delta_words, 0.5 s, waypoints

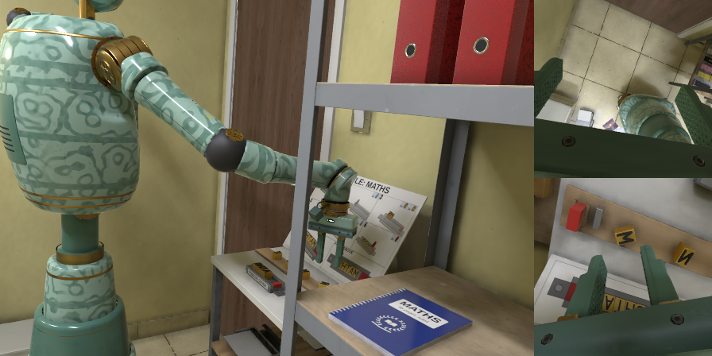R 183 387 997, -1 100 -1, -90 -1 44, 34. L -508 15 1669, 35 90 26, 63 -2 -78, 110. Base. Camera 481, 1 19 98, 100 -7 0

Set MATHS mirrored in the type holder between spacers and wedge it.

R left 2 down 64 away 4 tipaway 0 L right 0 B500500500
